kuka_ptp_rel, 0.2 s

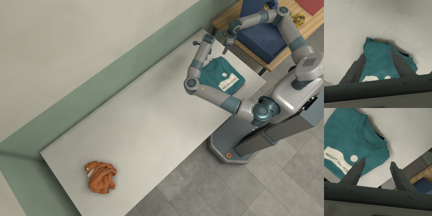R joints 88 35 -88 103 88 -91 29, 600 -154 1050, 0 0 -100, 63 -77 0, 72. L joints 81 21 -77 91 81 -100 107, 640 70 1050, 1 0 -100, 63 -78 0, 72. Torso joints 803. Base. Camera 172 893 2425, 26 -23 -94, -67 -75 -1

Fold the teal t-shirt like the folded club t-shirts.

R: PTP_REL {A1 -1.11, A2 0.55, A3 -1.00, A4 0.05, A5 -1.32, A6 1.65, A7 -8.37}
R: GRIP(66.0)
L: PTP_REL {A1 -1.12, A2 -0.12, A3 -0.94, A4 0.65, A5 -0.56, A6 1.35, A7 8.33}
L: GRIP(65.2)
SET_torso({t1 -0.8})
